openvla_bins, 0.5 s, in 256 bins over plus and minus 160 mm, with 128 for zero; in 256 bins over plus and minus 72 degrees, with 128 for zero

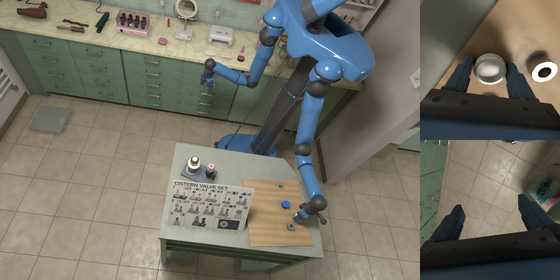R -32 -381 1924, -15 54 83, 49 77 -41, 94. L 516 440 1510, -15 54 83, -83 39 -40, 60. Base. Camera 2287, 15 -54 -83

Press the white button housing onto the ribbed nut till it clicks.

128 128 128 128 128 128 255 128 125 124 128 128 128 106 128 128 128
